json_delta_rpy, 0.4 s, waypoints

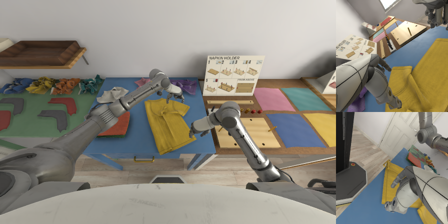R 392 -165 849, 0 0 -100, -9 100 0, 28, tips 14 20 134, 17 81 135, 7 47 81, -11 43 71. L 639 -51 858, 0 0 -100, -9 100 0, 61, tips 10 2 134, 16 -102 135, 7 -47 80, -11 -43 71. Base. Head 0 54. Camera 128 -1 1450, 58 0 -81, 0 -100 0

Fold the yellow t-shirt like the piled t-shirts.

{"right": {"position": {"x": 3.5, "y": 5.9, "z": -4.4}, "rotation": {"roll": 0.1, "pitch": 0.1, "yaw": 3.2}, "grip": 0.26, "thumb": {"thumb_x": 0.0, "thumb_y": 1.0, "thumb_z": 0.0}, "index": {"index_x": 0.0, "index_y": -1.0, "index_z": 0.0}, "middle": {"middle_x": 0.0, "middle_y": 0.1, "middle_z": 0.2}, "ring": {"ring_x": 0.0, "ring_y": 0.0, "ring_z": 0.3}}, "left": {"position": {"x": 2.0, "y": -21.4, "z": -2.9}, "rotation": {"roll": 0.2, "pitch": 0.2, "yaw": -3.7}, "grip": 0.48, "thumb": {"thumb_x": 1.4, "thumb_y": -7.8, "thumb_z": 0.1}, "index": {"index_x": 0.0, "index_y": 7.8, "index_z": 0.1}, "middle": {"middle_x": 0.0, "middle_y": 0.0, "middle_z": 0.1}, "ring": {"ring_x": 0.0, "ring_y": 0.0, "ring_z": 0.3}}}
